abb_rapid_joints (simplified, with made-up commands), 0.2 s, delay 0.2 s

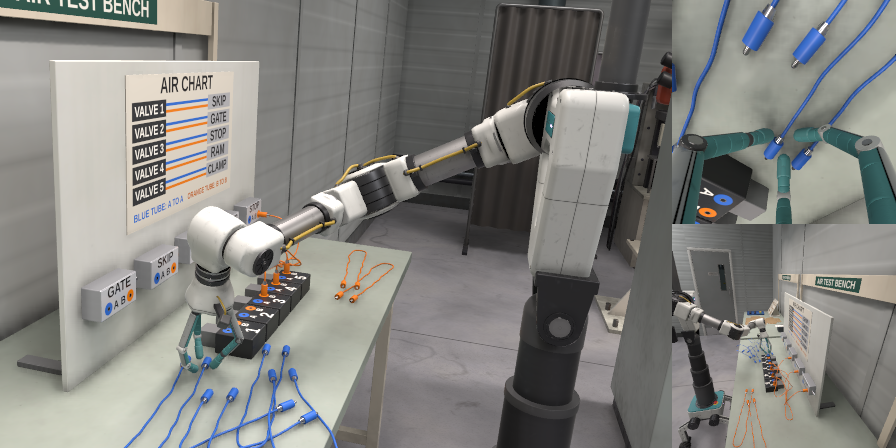R joints 61 7 -87 78 47 -94 61, 614 13 22, 18 -25 -95, 97 22 13, 26, tips 0 -20 199, 17 10 199, -17 9 200. Torso joints 485. Base. Camera 153 1034 607, 21 -94 -26, -97 -23 7
MoveAbsJ [61.2,7.5,-87.1,78.4,47.3,-94.0,60.6], v10, fine, tool0;
g_MoveTo 25.7;
Set_thumb [0.0,-19.5,199.3];
Set_index [16.6,9.6,199.4];
Set_middle [-16.7,9.3,199.5];
Set_torso [484.5];
Set_base [0.0,0.0,0.0];

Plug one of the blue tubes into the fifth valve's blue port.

MoveAbsJ [60.7,7.3,-87.7,77.7,46.5,-93.2,60.5], v20, fine, tool0;
g_MoveTo 25.1;
Set_thumb [0.0,-18.4,199.3];
Set_index [15.4,9.1,199.4];
Set_middle [-15.3,8.9,199.6];
Set_base [0.0,-0.1,0.0];
